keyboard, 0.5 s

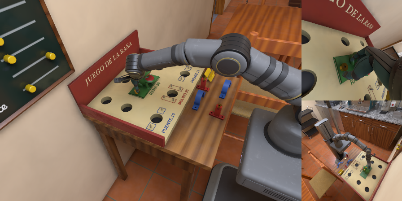R -108 554 651, 1 100 0, -12 0 99, 25, tips 12 13 104, 13 65 105, 5 37 61. Base. Camera 623, -5 70 71, 100 8 0

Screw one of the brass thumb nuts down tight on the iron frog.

> a1 f3 q24 j1 x8 thumb 1 4 0 index 0 -4 0 middle 1 -1 2
